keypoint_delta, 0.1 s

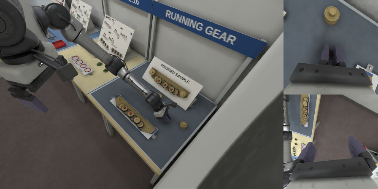R -205 262 230, 6 100 3, -26 5 -97, 94. L 205 774 462, 61 74 -29, -43 0 -90, 14. Base. Camera 799, 4 76 65, 100 -5 0

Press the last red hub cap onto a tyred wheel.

R500500500 L496492499505500514494500489
